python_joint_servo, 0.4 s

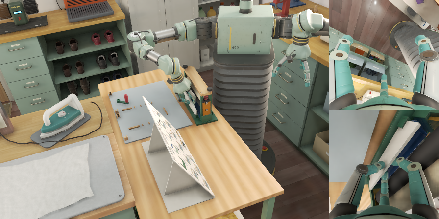R joints 90 69 -100 125 -103 86 92, 344 -262 952, -15 31 -94, -40 85 34, 20, tips 0 -6 146, 20 13 147, -20 13 147. L joints 108 46 -80 117 -115 131 -63, 400 209 1154, 0 0 -100, 0 -100 0, 142, tips 0 82 147, 71 -41 147, -71 -41 147. Torso joints 400. Base. Camera 1642 -54 1875, -78 -21 -59, -19 98 -9
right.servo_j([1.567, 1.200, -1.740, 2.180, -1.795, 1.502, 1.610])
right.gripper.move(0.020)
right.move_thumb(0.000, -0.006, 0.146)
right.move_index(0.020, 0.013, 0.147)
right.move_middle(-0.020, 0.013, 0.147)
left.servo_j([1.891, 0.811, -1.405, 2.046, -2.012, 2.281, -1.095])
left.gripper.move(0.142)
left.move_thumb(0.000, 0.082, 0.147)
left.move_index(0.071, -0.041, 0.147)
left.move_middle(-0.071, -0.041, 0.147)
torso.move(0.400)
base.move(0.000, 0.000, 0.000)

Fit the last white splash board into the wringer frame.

right.servo_j([1.566, 1.198, -1.741, 2.181, -1.794, 1.501, 1.611])
right.gripper.move(0.025)
right.move_thumb(0.000, -0.011, 0.145)
right.move_index(0.021, 0.013, 0.147)
right.move_middle(-0.025, 0.010, 0.146)
left.servo_j([1.891, 0.811, -1.405, 2.046, -2.012, 2.281, -1.096])
